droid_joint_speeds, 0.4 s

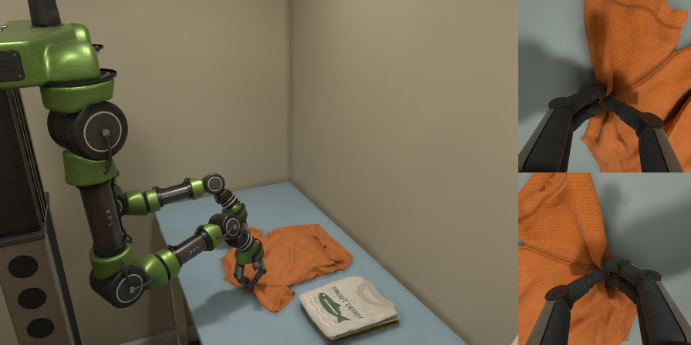R joints -27 -5 100 -18 -59 -151, 462 -59 819, 0 0 -100, -100 -5 0, 0, tips 0 -6 142, 12 6 144, -12 6 144. L joints 2 -4 99 24 -62 141, 498 195 820, 0 0 -100, 85 -53 0, 0, tips 0 6 142, 12 -6 145, -12 -7 145. Torso joints 687. Base. Camera 101 -1162 1693, 31 86 -39, 93 -36 -3

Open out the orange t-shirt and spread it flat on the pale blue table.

[0.02, 0.01, 0.18, -0.01, -0.12, -0.04, 1.00, 0.000, 0.000, 0.000, 0.000, 0.000, 0.000, 0.000, 0.000, 0.000, 0.04, -0.01, 0.21, -0.04, -0.11, 0.12, 1.00, 0.000, 0.000, 0.000, 0.000, 0.000, 0.000, 0.000, 0.000, 0.000, 0.000, 0.000, 0.000, 0.000]
